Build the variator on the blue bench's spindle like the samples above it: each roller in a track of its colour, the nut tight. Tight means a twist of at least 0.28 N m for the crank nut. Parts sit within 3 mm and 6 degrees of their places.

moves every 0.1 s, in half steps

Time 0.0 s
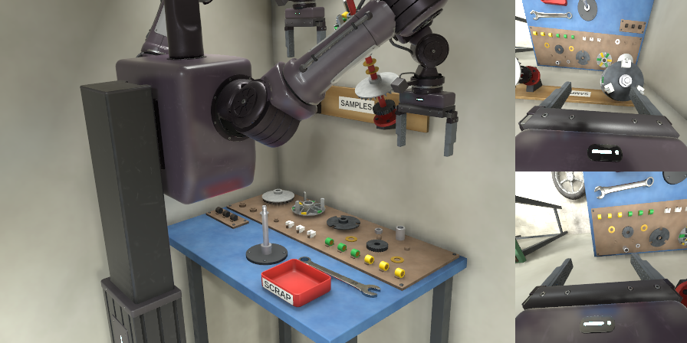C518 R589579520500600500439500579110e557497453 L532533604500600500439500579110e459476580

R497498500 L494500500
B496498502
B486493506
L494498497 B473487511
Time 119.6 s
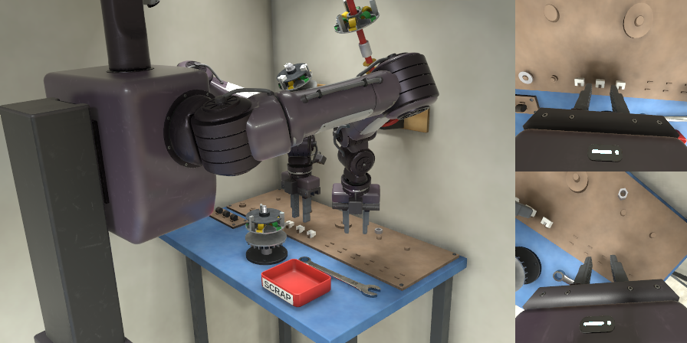C518 R555635539505597525598500479033e557531456 L524641576500600501561501421034e455541571

hold
hold
hold
hold
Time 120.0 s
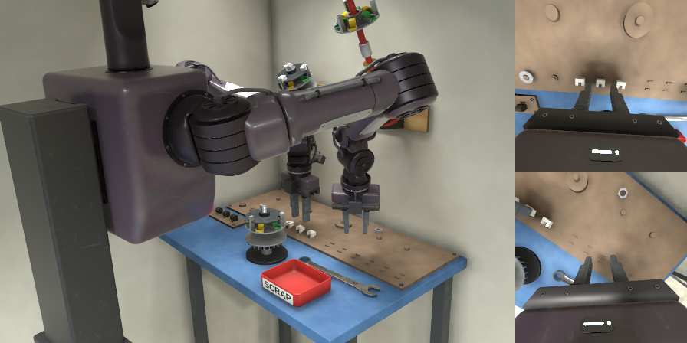C518 R555635539506597525598500479033e557531456 L524641576500600501561501421034e455541571

R497498503
R496498504 L496500501
hold
L494500500
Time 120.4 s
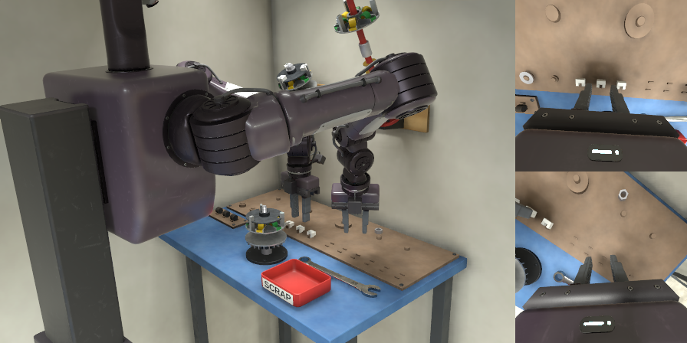C518 R555635540506597525598500479033e557531456 L524641577500600501561501421034e455541571

hold
hold
L496510499
L496524499500498500500
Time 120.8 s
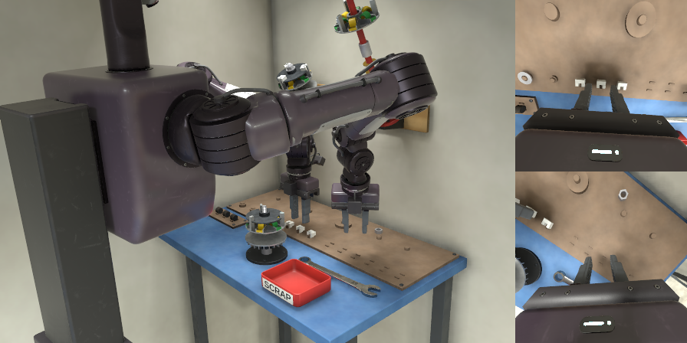C518 R555635540506597525598500479033e556531456 L523643576500600500561501421034e455542571

L496528499
L496524499
L497516500
L497510500
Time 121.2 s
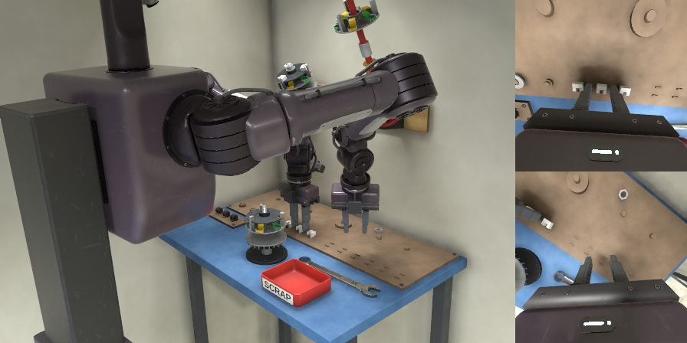C518 R555635540506597525598500479033e557531456 L523648577500600500562501421034e456545570

hold
L496500499
L497498497500498500466
hold
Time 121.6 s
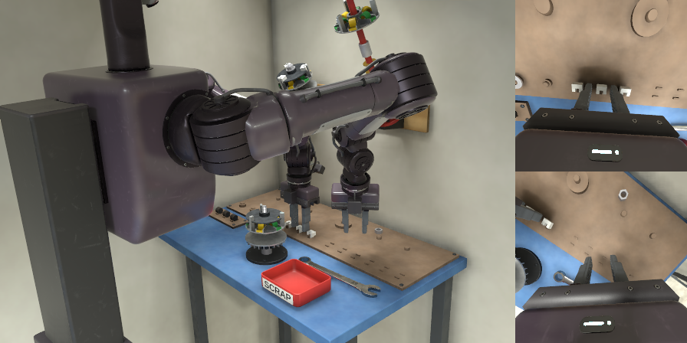C518 R555635540506597525598500479033e556531456 L523649576500600500562501422034e456546570

L497500500
hold
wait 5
L496498499
hold
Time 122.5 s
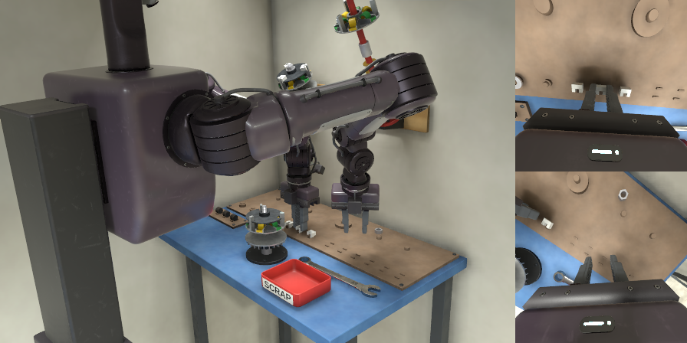C518 R555635540506597525598500479033e556531456 L523649577500600500562501422018e456546570

L496496499
hold
L496498499
hold
L496498499
L496486499
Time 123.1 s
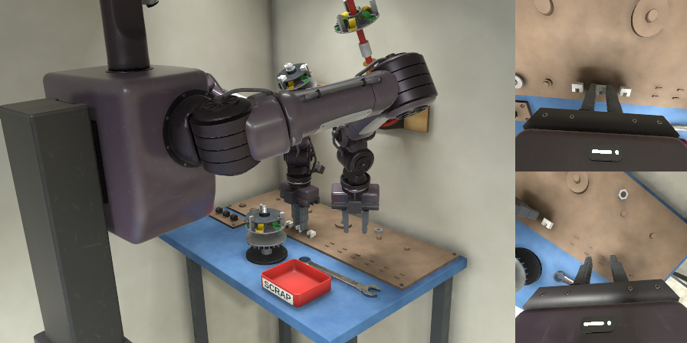C518 R555635540506597525598500479033e557531456 L523649577500600500562501422018e456546570

L494468497500502500500
L489438489500510500500
L480412477499522499500e477438514
Re497498508 L466408466500538500500
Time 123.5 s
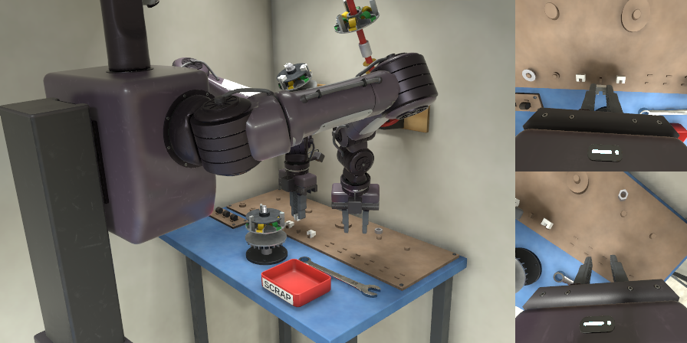C518 R555635540506597525598500479033e557532456 L521636574500600500555500417018e452537573

L455414451500552500500
L447418437499560501500
L439424429499560501500
L430434423499534501500
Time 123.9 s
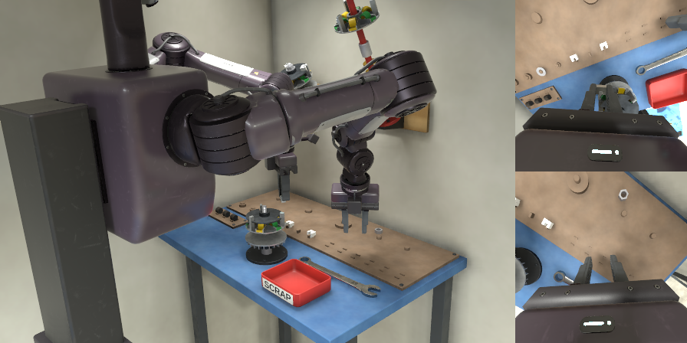C518 R555635540506597525598500479033e556531457 L510618562501600501516500401018e442522576

L425450420499498501500
L425474426499454501500e467478507
L433496437499424501500e479492507
L450522454499430501500e493516510
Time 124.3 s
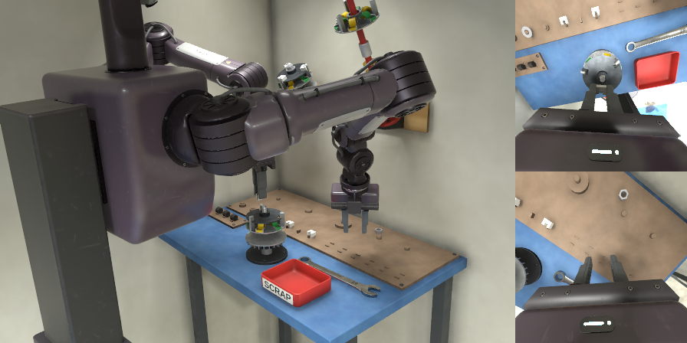C518 R555635540506597525598500479033e556531457 L495612546500600500542500409018e434517579

L466540468499452501500
L483530486500474500500
L494510494
L497500497
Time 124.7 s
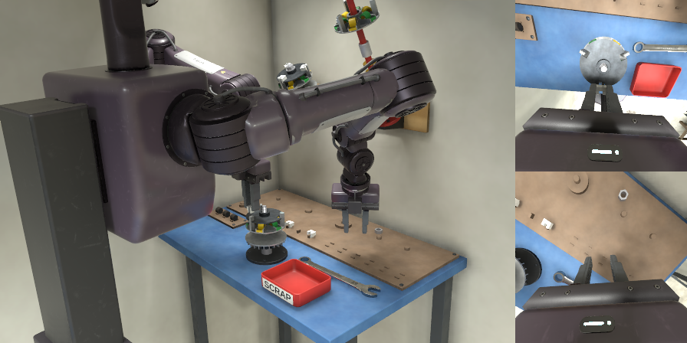C518 R555635540506597525598500479033e556531457 L491618542500600500562500421018e434521580

hold
L499500499500500500500
L500504497500496500500
L501508496500492500500
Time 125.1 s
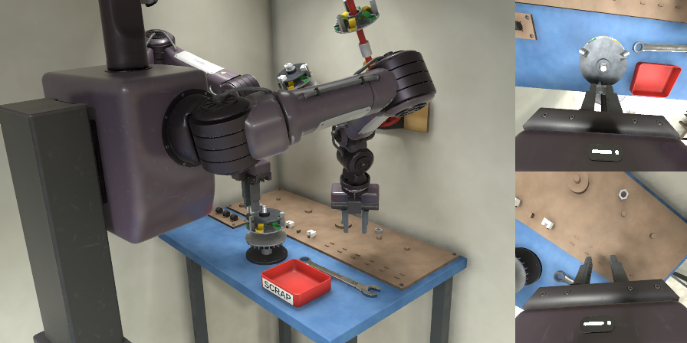C518 R555635540506597525598500479033e556531457 L491618542500600500562500422018e434521580

L501510499
L499510499
L494510497500504500500
L493512498500506500500
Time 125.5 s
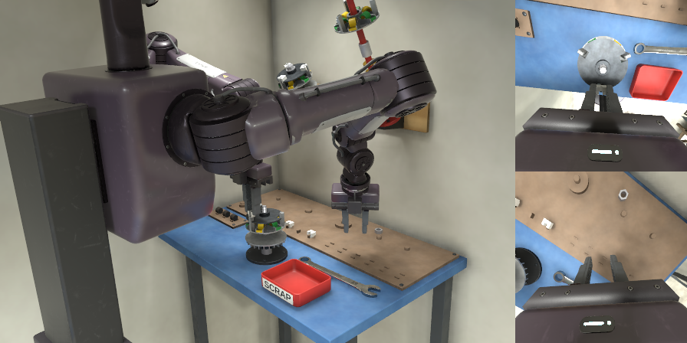C518 R555635540506597525598500479033e556531457 L491620542500600500564500423018e435523580

L496512499
L496510499
L496510499
L496508499
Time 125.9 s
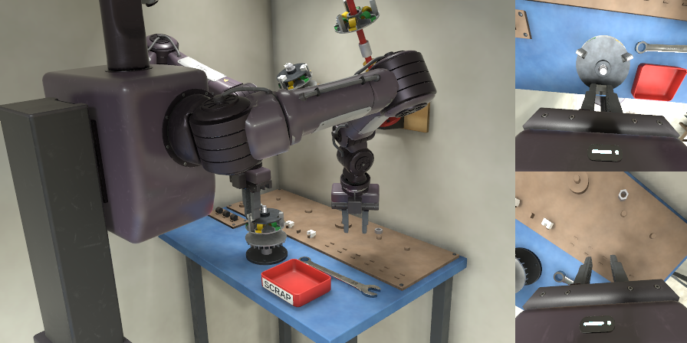C518 R555635540506597525598500479033e556531457 L491623542500600500562500422018e436524580

hold
hold
L497500497
hold
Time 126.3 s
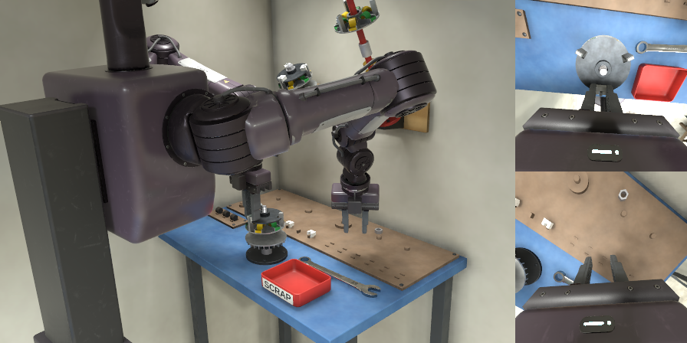C518 R555635540506597525598500479033e556531457 L491624542500600500562500422018e436524580

hold
L496500499500500500510
hold
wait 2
L500496500
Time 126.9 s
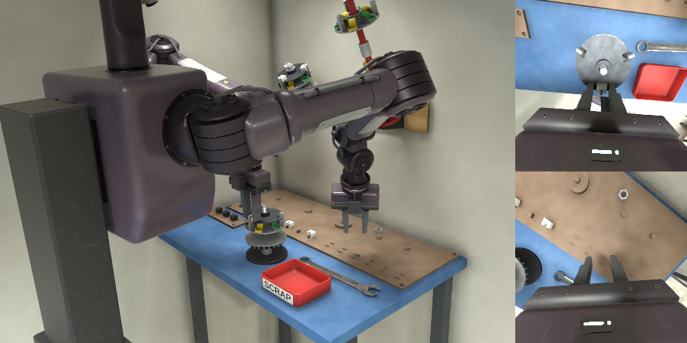C518 R555635540506597525598500479033e556531457 L490624541500600500562500422028e436524580

L500488500
L501474501
L517452509
L537438520500502500506e506458483
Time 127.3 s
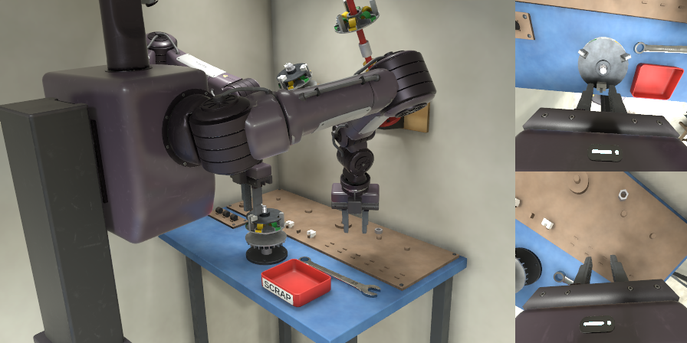C518 R555635540506597525598500479033e556531457 L492618543500600500562500422028e435522580

L563466539e529470475
L587506555500502500500e551498472
L595534561500504500500e565524473
L591544562
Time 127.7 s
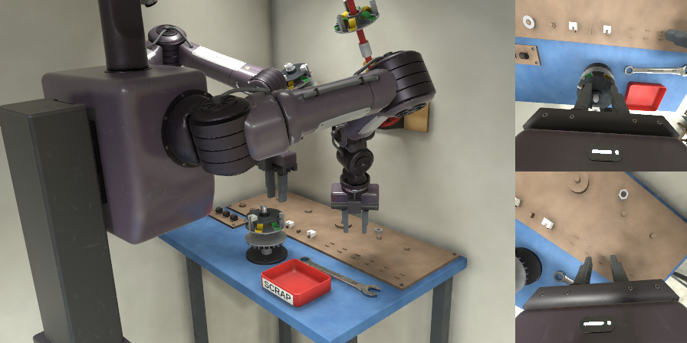C518 R555635540506597525598500479033e556531457 L510617553499600500561500420034e444520574

L581548558
L569548550
L556552540501502499500
L543560530
